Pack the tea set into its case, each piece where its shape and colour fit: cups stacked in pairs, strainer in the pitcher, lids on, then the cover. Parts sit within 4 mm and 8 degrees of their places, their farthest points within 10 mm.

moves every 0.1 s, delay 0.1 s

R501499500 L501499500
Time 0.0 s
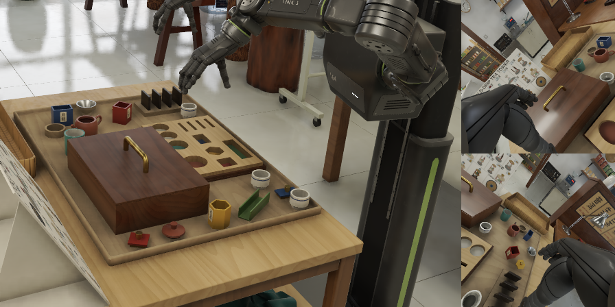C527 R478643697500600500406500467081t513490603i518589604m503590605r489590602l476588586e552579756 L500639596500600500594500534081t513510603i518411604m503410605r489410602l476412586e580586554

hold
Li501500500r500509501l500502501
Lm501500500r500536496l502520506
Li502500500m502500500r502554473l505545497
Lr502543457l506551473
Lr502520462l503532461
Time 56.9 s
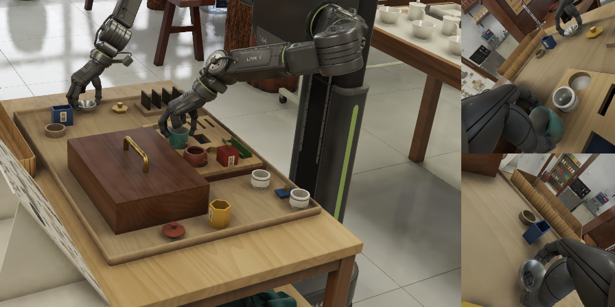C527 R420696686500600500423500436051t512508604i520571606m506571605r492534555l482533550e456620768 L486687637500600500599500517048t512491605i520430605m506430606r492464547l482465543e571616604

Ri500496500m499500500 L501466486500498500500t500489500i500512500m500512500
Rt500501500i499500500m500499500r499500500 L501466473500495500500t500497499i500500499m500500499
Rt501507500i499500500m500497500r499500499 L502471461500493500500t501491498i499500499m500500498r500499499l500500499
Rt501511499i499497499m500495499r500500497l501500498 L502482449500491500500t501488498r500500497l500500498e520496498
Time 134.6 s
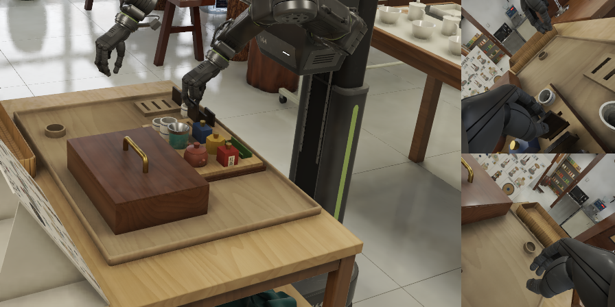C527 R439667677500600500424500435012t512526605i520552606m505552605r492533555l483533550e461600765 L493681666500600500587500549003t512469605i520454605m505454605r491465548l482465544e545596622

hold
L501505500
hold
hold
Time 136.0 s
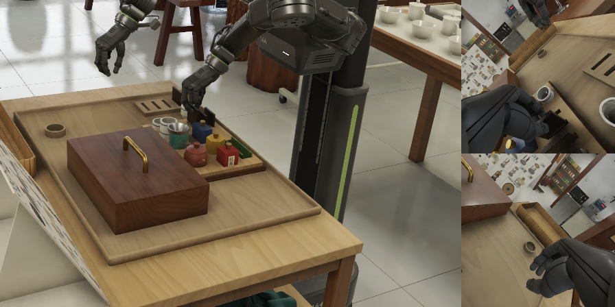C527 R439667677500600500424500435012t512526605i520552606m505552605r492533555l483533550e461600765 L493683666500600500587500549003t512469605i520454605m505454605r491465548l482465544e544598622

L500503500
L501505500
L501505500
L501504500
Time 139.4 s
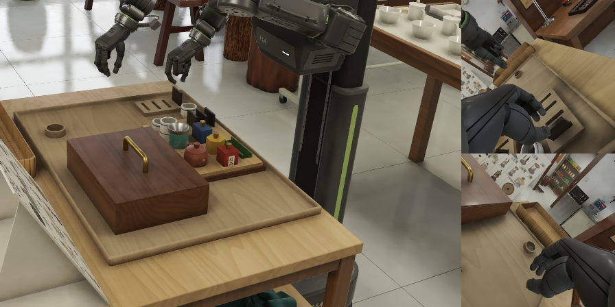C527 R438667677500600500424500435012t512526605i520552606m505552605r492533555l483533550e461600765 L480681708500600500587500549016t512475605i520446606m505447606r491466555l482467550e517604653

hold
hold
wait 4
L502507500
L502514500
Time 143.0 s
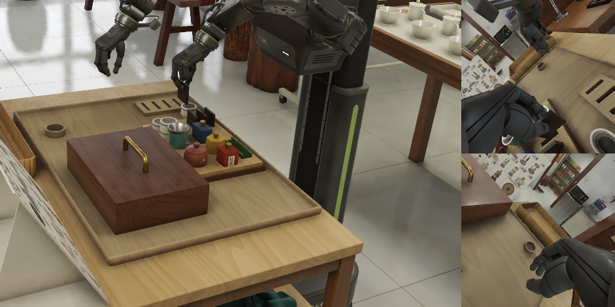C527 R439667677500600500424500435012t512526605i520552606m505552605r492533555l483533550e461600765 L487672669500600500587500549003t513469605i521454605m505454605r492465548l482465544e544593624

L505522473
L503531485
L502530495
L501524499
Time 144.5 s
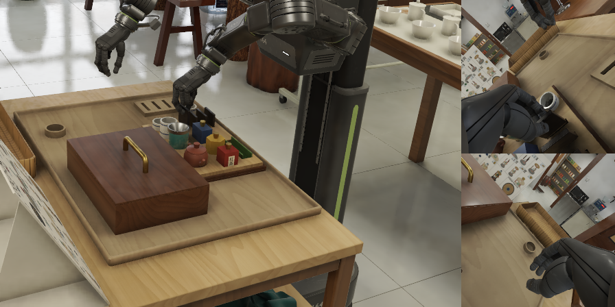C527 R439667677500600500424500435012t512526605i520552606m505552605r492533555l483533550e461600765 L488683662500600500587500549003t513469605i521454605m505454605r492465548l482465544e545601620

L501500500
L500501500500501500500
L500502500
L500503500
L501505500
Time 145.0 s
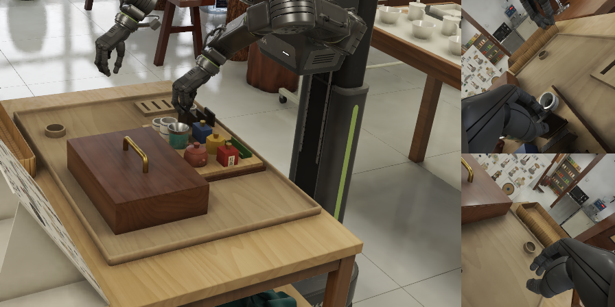C527 R439667677500600500424500435012t512526605i520552606m505552605r492533555l483533550e461600765 L487684662500600500587500548003t513469605i521454605m505454605r492465548l482465544e544601620

L501505500
L501504500
hold
Lt502490497
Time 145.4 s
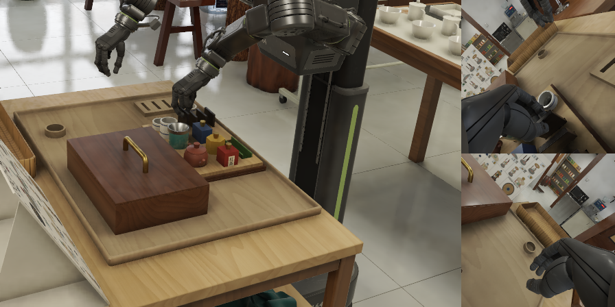C527 R439667677500600500424500435012t512526605i520552606m505552605r492533555l483533550e461600765 L487685662500600500587500548003t513469605i521454605m505454605r492465548l482465544e544602619

hold
hold
L501504501
L501508501
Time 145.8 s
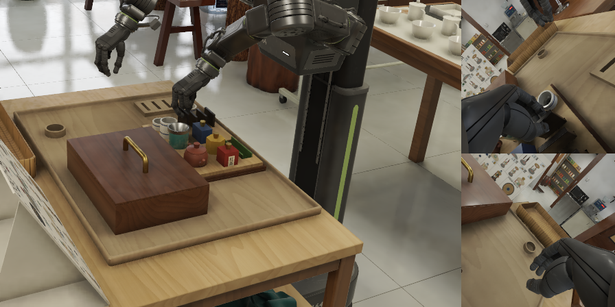C527 R439667677500600500424500435012t512526605i520552606m505552605r492533555l483533550e461600765 L487686662500600500587500548003t513469605i521454605m505454605r492465548l482465544e544602619

L501510501
L501508500t501493498i499504499m500503499
L501504500t500498500i500501500m500501500
L501500500t500501500i500499500m500499500
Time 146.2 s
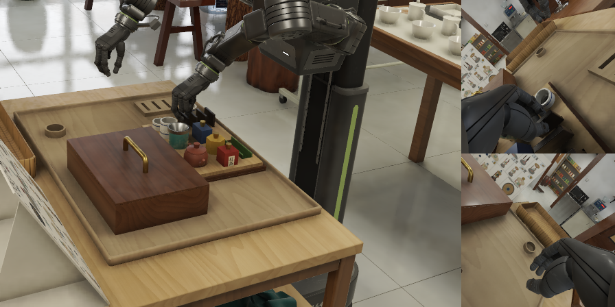C527 R439667677500600500424500435012t512526605i520552606m505552605r492533555l483533550e461600765 L487689662500600500588500548004t513470605i521453606m505453606r492465548l482465544e543604619

Lt500501500
L501498501t500502500i500498500m500498500
L501494501t500502500i500497500m500497500
Rt500499500i500502500m500502500 L501487500i500498500m500498500
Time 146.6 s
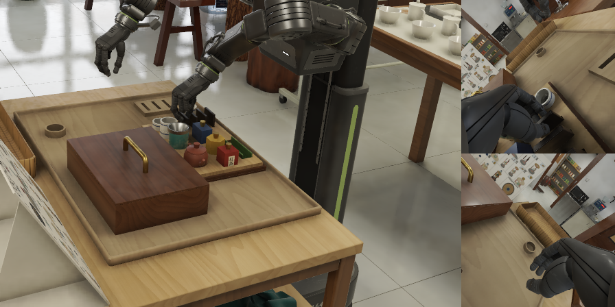C527 R439667677500600500424500435012t512526605i520552606m505552605r492533555l483533550e461600765 L487688662500600500587500548008t513472605i521451606m505451606r492465548l482465544e543604619

R506499501500502500500t500493500i500507500m500507500 L499475494t500506500i500493500m500493500r500501502l500501501e513483498
R512499503500504500500t500488500i500513500m500513500 L497464487t500508500i499491500m500491500r500501504e522477496
R523499506500507500500t500484500i500516500m500516500 L493456475r500501503l500501505e532475492
R535500509500510500500t500486500i500513500m500513500e505488497 L489454463l500501504e538480488
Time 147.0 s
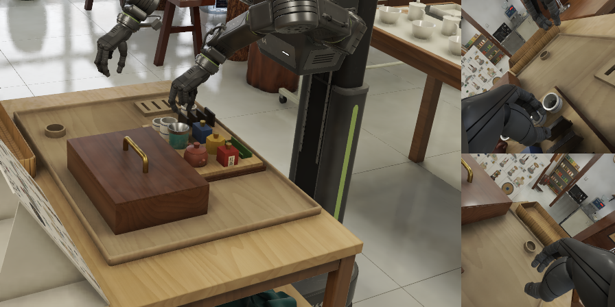C527 R441667677500600500422500438035t512516605i520564606m505564606r492533555l483533550e462599765 L486679659500600500588500548024t513479605i520443606m505443606r492466552l482466546e549598618

R547499511500513500500i500508499 L485461452r500500502e538494482
R556499513501516500500 L482471443l500500501e534508479
R562500515501518500500 L481484438500499500500r500500502l500500501
R564501516501519500500e511483479 L480493436r500500502l500500501
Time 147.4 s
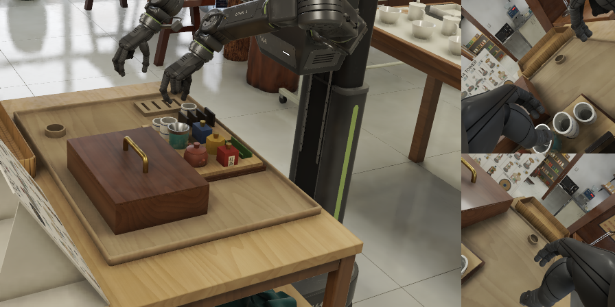C527 R457667682500600500413500451052t512507605i520572605m505571605r492533555l483533550e464594763 L481668642500600500587499548026t512480605i520441606m505441606r492466554l482467549e561598612

R565507516500519500500e519475469 L480497436e515523485
R564514516500518500500e527470457 L481499437
R561525516501518500500e526478449 L481499437r500500501
R556534515501516500500e520495446 L481500436
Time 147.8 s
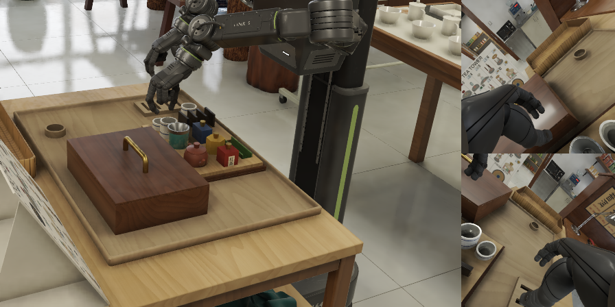C527 R477670687500600499405499470052t512507605i520572605m505571605r492533555l483533550e471586751 L475668621501600501587499549027t512480605i520441606m505441606r492466555l482467550e565604608

R545540513501514499500e514507449 L480500437
R533540510500510499500e515509453 L479500438499499501500
R520532507e512508465 L480500441
R511523504e508507477 L482499446
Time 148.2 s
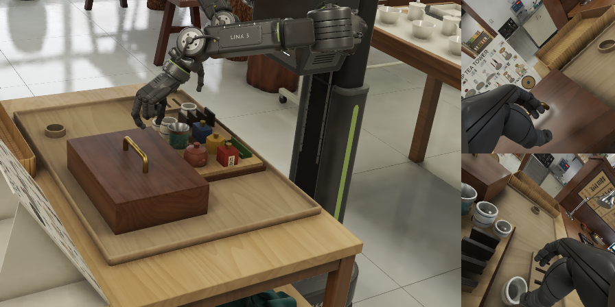C527 R489683690500600500402500483052t512507605i520572605m505571605r492533555l483533550e477588736 L469668601500600501587499549027t512480605i520441606m505441606r492466556l482467550e564607608

L486499457
R501506502 L490500469
L494502482
L497505492
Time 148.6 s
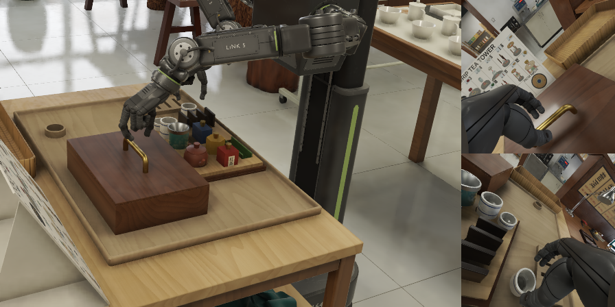C527 R490686691500600500401500483052t512507605i520572605m505571605r492533555l483533550e478589733 L466668588500600501587500550027t512480605i520441606m505441606r492466556l482467550e560611608

hold
hold
hold
hold
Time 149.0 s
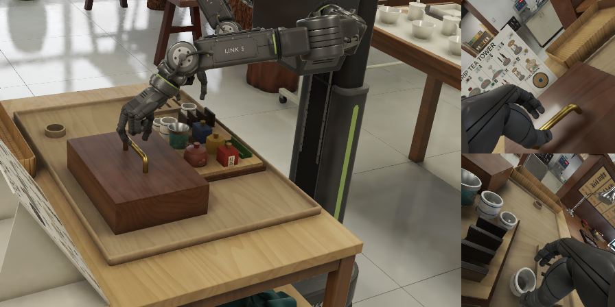C527 R490686691500600500401500483052t512507605i520572605m505571605r492533555l483533550e478589733 L465669587500600500587500550027t512480605i520441606m505441606r492466556l482467550e560611608

hold
hold
L500499502
L500499503
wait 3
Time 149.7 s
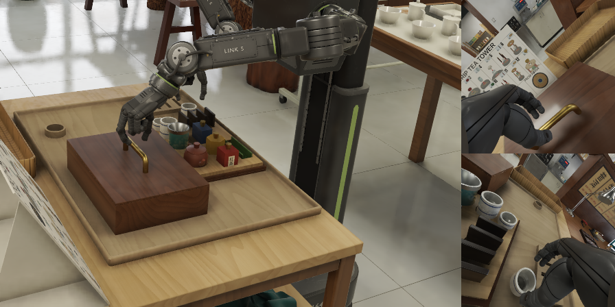C527 R490686691500600500401500483052t512507605i520572605m505571605r492533555l483533550e478589733 L465669588500600500587500550027t512480605i520441606m505441606r492466556l482467550e560611608

hold
R500507502
R500514502
R500519502
R500518502
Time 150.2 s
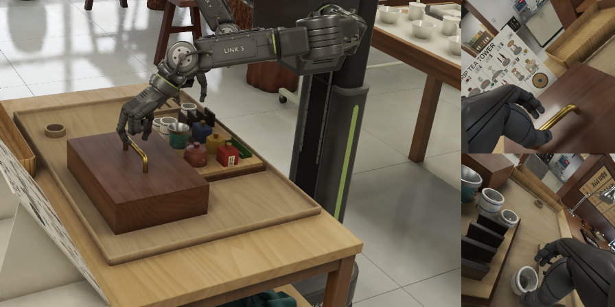C527 R490689691500600500401500483052t512507605i520572605m505571605r492533555l483533550e477591732 L465669588500600500587500550027t512480605i520441606m505441606r492466556l482467550e560611608

R500514502
R500510502t500501500i500497500m500497500
R500506501t500506500i500491500m500491500
R500504501t500510500i500489500m500489500
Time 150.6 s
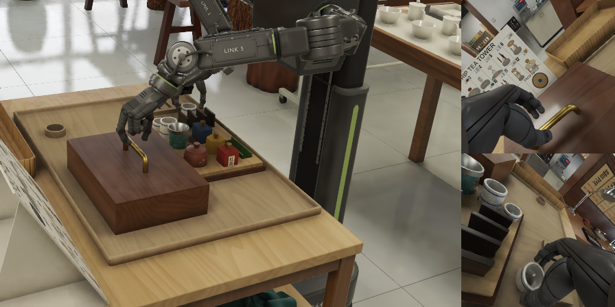C527 R490694691500600500401500483047t512508605i520568605m505568606r492533555l483533550e476595730 L465669588500600500587500550027t512480605i520441606m505441606r492466556l482467550e560611608

Rt500510500i500495500m500494500
Rt500499500i500496500m500499500
Rt501503499i500499500m500497499
Rt501508498i500496499m500495498r500501498l500500498
Rt501512498i500496499m500494498r500500497
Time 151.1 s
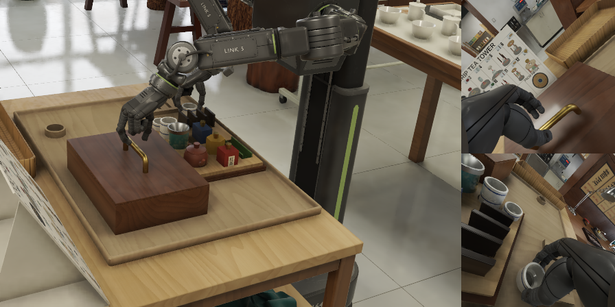C527 R490694691500600500401500483038t513512605i520562605m505563605r492534555l482533549e476595729 L465669588500600500587500550027t512480605i520441606m505441606r492466556l482467550e560611608

R501499501
R499495498500499500500t500513498i499494499m500493498r500500498l500500498
R496489493500498500500r500500498
R491479485500495500500r500500498l501500498
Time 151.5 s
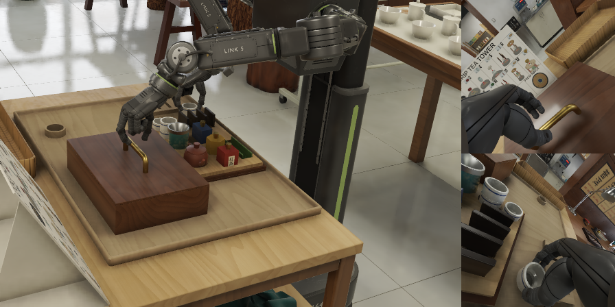C527 R490693690500600500402500482036t512513604i520562605m506562605r492534551l482533547e476594730 L465669588500600500587500550027t512480605i520441606m505441606r492466556l482467550e560611608

R486469477500492500500e504480514
R480461466500489500500r500500498l500501498e505477516
R476457458500486500500e499486518
R473460453500484500500e492499515
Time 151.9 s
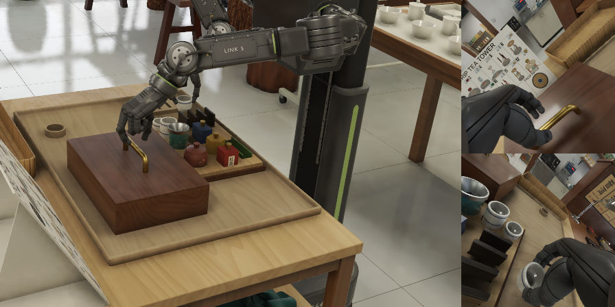C527 R484682680500600501404500472036t512513604i520562605m506562605r492533549l482534545e477588734 L465669588500600500587500550027t512480605i520441606m505441606r492466556l482467550e560611608

R472467452499484500500r499501499l500501498e486512512
R474478456499485500500e484521505
R477489462499487501500e487523499
R483500472499490501500r500501499e487525496
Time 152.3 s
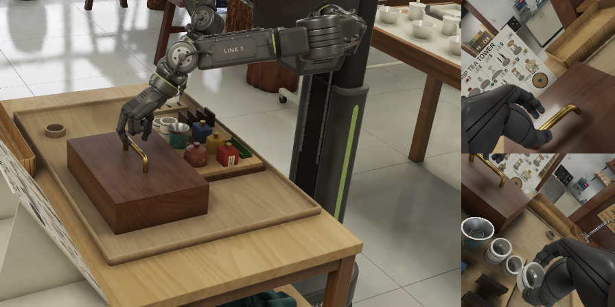C527 R476674665501600501410501456036t512513604i520562605m506562605r491534548l482535543e473592737 L465669588500600500587500550027t512480605i520441606m505441606r492466556l482467550e560611608

R488509481499493501500e488527495
R494517489e489527495
R497523496e492524494
R499522499e495518494
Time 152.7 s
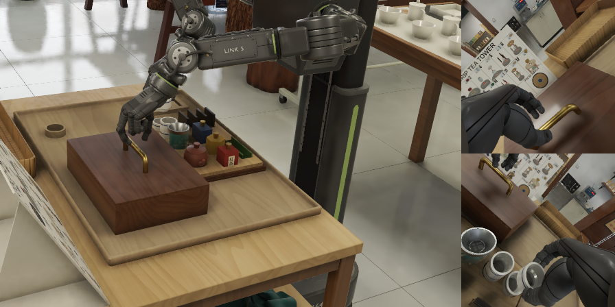C527 R473678659500600500413500451036t512513604i520562605m506562605r492535548l482535543e470600735 L465669588500600500587500550027t512480605i520441606m505441606r492466556l482467550e560611608

R500518501e497513495
Re499507497
hold
hold
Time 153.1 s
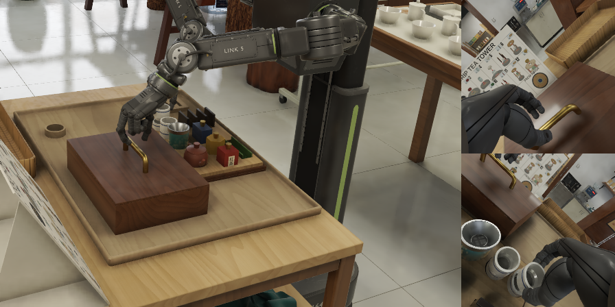C527 R473683659500600500413500451036t512513604i520562605m506562605r492535548l482535543e469603734 L465669588500600500587500550027t512480605i520441606m505441606r492466556l482467550e560611608

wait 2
Li500499500
Lt500507501i500491502m500495501r500501504l501501501
Lt500518501i499480501m500485501r499499521l501502512
Lt500525499i498477499m499476500r498477542l499492533
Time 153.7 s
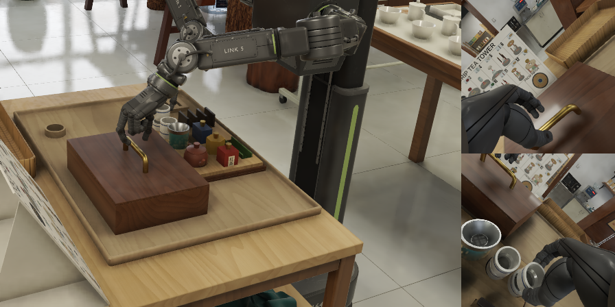C527 R473683659500600500413500451036t512513604i520562605m506562605r492535548l482535543e469603734 L465669588500600500587500550041t512487606i520431607m505436607r492468563l483469553e560611608

Lt500523497i498479497m498475499r497454542l495464539
Lm498483498r499447523l493446523
Lr500468505l495457504
Lr500484498l499479495
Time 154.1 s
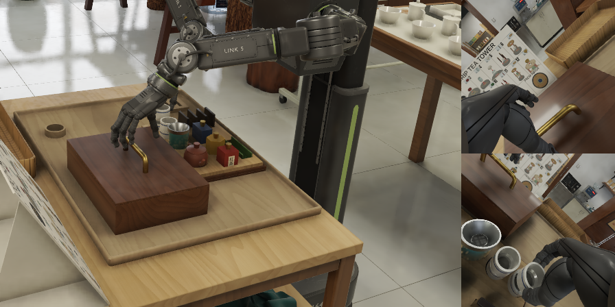C527 R473683659500600500413500451036t512513604i520562605m506562605r492535548l482535543e469603734 L465669588500600500587500550081t512510603i518411604m503411605r490417604l476421590e560611608

Lr500493499l500492496
hold
Ll500497498
hold
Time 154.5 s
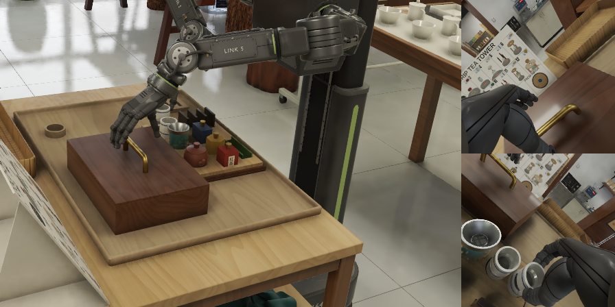C527 R473683659500600500413500451036t512513604i520562605m506562605r492535548l482535543e469603734 L465669588500600500587500550081t512510603i518411604m503410605r490410603l476413586e560611608

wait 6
R500500501 Lt500491501i500507501m500504500r500504500l500502502
R500501500 Lt500486501i500512501m500510500r500510500l500507504
R500502500 Lt500485501i500514501m500512500r500511499l501508505
Lt500487500i500512500m500512500r500510499
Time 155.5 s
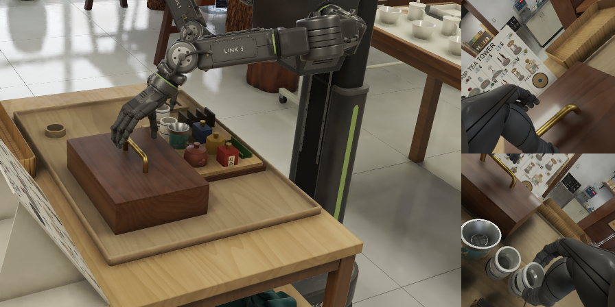C527 R473683659500600500413500451036t512513604i520562605m506562605r492535548l482535543e469603734 L465669588500600500587500550065t512498604i518422605m503419605r490419602l476418589e560611608

R500502501 Lt500487500i500512500m500512500r500511500l501508503
Lt500487500i500511500m500512500r500513500l500511502
R500503502 Lt500494500i500512500m500512500r500512500l499512501
R500504502 Lt500496500i500505500m500511500r500512500l499509499
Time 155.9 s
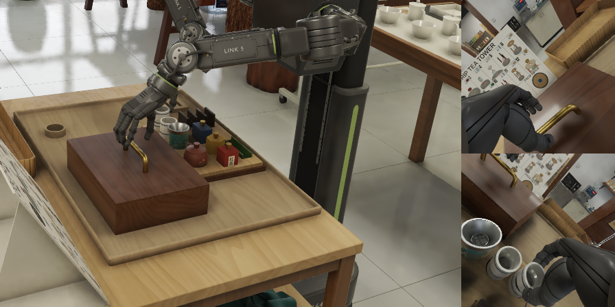C527 R473684659500600500413500451036t512513604i520562605m506562605r492535548l482535543e469604733 L465669588500600500587500550036t512484604i518437606m503434605r490434602l477432594e560611608

Lt500497500i500504500m500505500r500505500
R501502501 Li500502500m500504500r500504500l500499499
Lt500501500i500501500m500501500l500502500
Lt501496499i500504499m500502499l500503500
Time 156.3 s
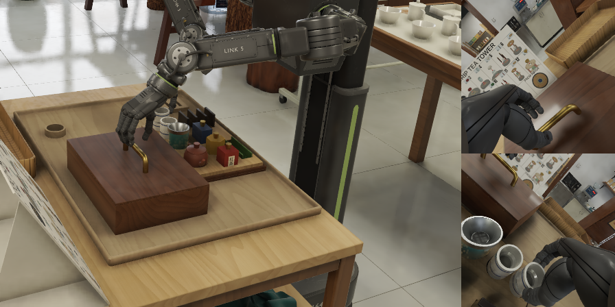C527 R473685659500600500413500451036t512513604i520562605m506562605r492535548l482535543e469605733 L465669588500600500587500550028t512482604i518441606m503441605r490440602l477436592e560611608

Lt500498500i500501500m500501500l500502500
Lt500496500i500502500l500501500
R500501501 Lt500493499i500503499m500502500
R500504501t501514498i499493499m499492498r500501499e497508500 L500501501t500501500i500499500m500500501
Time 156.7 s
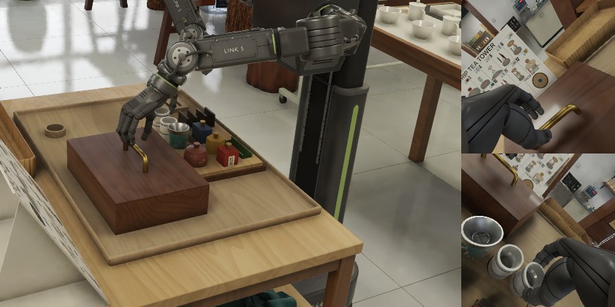C527 R473685659500600500413500451036t512513604i520562605m506562605r492535548l482535543e469605733 L465669588500600500587500550022t513478604i518444605m503442605r490441602l477439592e560611608

R500505502t501507499i500497499m500496499r500501500e496509501 L500508501m500499500
R500503502t499500500i500501500m501500500r500499500e497508500 L500517501m500499500
R500500502t500499500m500501500r500499500 L501521502
Rt500499500i500502500m500502500 L501517502
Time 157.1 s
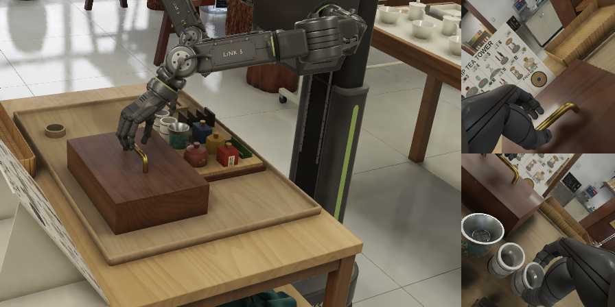C527 R473687659500600500413500451039t512511604i520563605m506563605r492535547l482535543e468607733 L465673587500600500587500550026t513480604i518442605m503441605r490441602l477439592e559613608

R501496501t500498500i500502500m500502500 L501511502t500496500i500505500m500505500r500505500l500505500
R501491501t500497500i500503500m500503500
R499482504500499500500t500497500i500504500m500504500r500500501 L500502501t500496500i500505500m500505500r500505500l500505500
R496470509t500499500i500504500m500504500r500500503l500498502 Lt500496500i500505500m500505500r500505500l500505500
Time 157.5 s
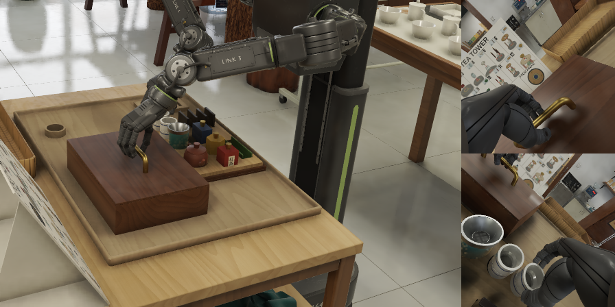C527 R473684659500600500413500451045t512509604i520566605m506567605r492535547l482535543e468606734 L465677588500600500587500550017t513476604i518447605m503446605r490445602l476444592e559614608

R491461517500497500500i500503500r500499503l500499504 Li500505500m500505500r500505500l500505500
R485455527500495500500r500499505l500499503 L501499502t500496500i500505500m500505500r500505500l500505500
R478457538500493500500e492475554 Lt500496500i500506500m500505500r500505500l501506500
R473464547500491500500r500500503l500500503e491480564 Lt500496500i500506500m500505500r500505500l501506500
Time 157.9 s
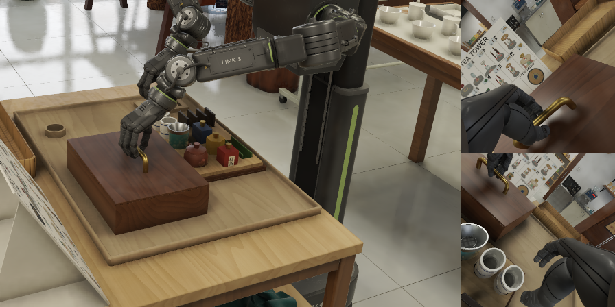C527 R469672666500600500415500447048t512509604i520569605m506569605r492533553l482533546e466598746 L465677588500600500587500550007t513472604i518452606m503452605r490451602l476450592e559614608

R471475551500490500500r500500503e492489567 Lt500496500i500506500m500505500r500505500l500506500
R472486551500491500500r500500502e493498564 Lt500496500i500500499m500505500r500499500l500499500
R476494544500492500500l500500501e495504554 Lt500495498i499504498m500501499r500501500l501501500
R481498534500494500500l501499501e497505541 Lt501490496i499506497m500500498r500502499l501502499
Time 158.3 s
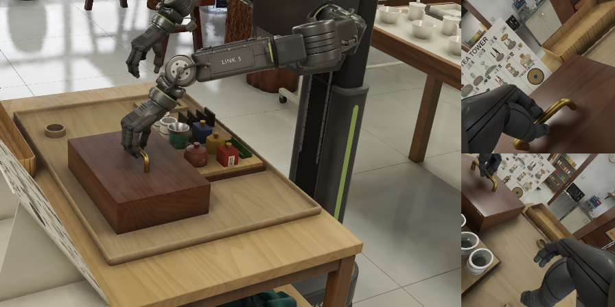C527 R459665681500600499421499438048t512509604i520569605m506569605r492533555l482533549e463596766 L465677588500600500587500550002t513470605i518455605m503457606r490453603l477452592e559614608

R488501523 Lt501487495i499508497m500501498l501502499
R493503513501498500500 Ll500502499
R498504506 L501496501i500506498m500502499
L501491501l500501500
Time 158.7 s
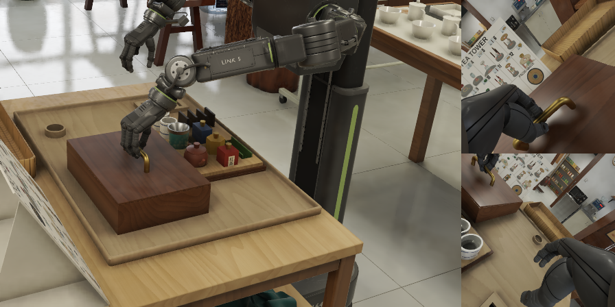C527 R455666687500600500423500436048t512509604i520569605m506569605r492533555l482532550e462597773 L465677588500600500587500550000t513469604i517456605m503457604r489455602l476454592e559614608

R500502501500500500500 L501482501l501501500
L501470502i499508497
L503459505
R501499502 L506450509
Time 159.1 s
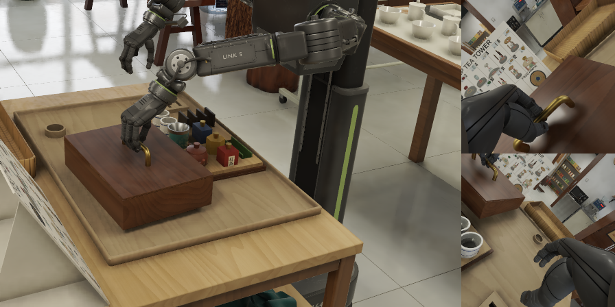C527 R455667687500600500424500436048t512509604i520569605m506569605r492533555l482532550e462597773 L465670588500600500587500550000t513468604i518456605m503457604r489455602l477454592e560612608

L510445515e511478502
L515445521e515476502
L520450529500501500500e519475502
L525460536e522478501
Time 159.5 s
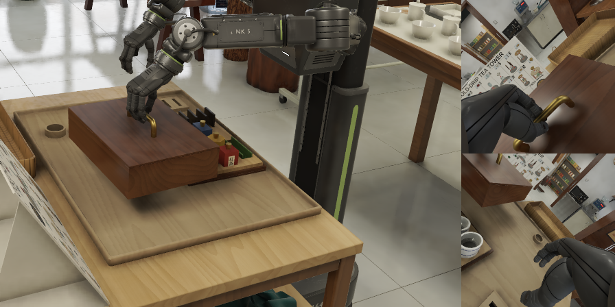C527 R455667687500600500424500436048t512509604i520569605m506569605r492533555l482532550e462597773 L469654593499600500587501550000t513468604i518456605m503457604r489455602l477454592e565605608

L528471541500502499500
L530483543500502499500
L530491544m500501500l499501500
L530496544500502500500
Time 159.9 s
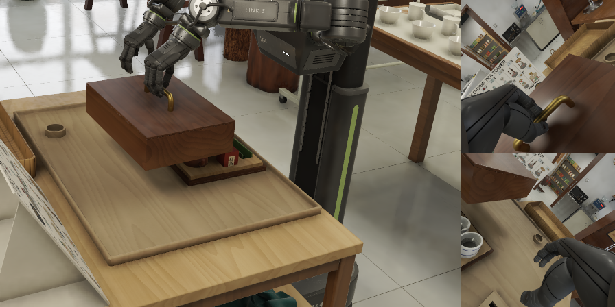C527 R455667687500600500423500436048t512509604i520569605m506569605r492533555l482532550e462597773 L477647606500600499588501548000t513468604i518456605m503457604r489455602l477454592e574600608

L530498545501502500500e518495499
L530499545501502499500e516495500
L530499545501502499500t500490496l501502499e513494501
L531499545500502499500e512495501
